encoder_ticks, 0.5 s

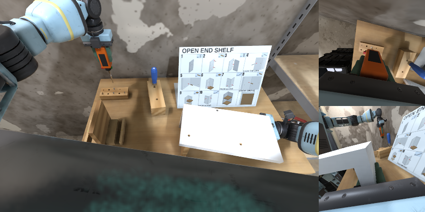R joints 73 46 -120 53 23 87 40, 442 -281 104, 4 100 3, 100 -4 0, 18. L joints 97 29 -89 44 88 -90 25, 619 340 228, -1 1 -100, 18 -98 -1, 42. Torso joints 510. Base. Head 9 53. Camera 95 11 627, 59 9 -80, 15 -99 0
2878,2571,681,2648,2309,3042,2504,18,3155,2380,1040,2547,3052,1029,2335,42,510,0,0,2048,2145,2654

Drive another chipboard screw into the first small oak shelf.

2874,2567,681,2641,2306,3046,2496,0,3131,2412,1043,2614,3044,1049,2370,32,510,0,0,2048,2145,2654
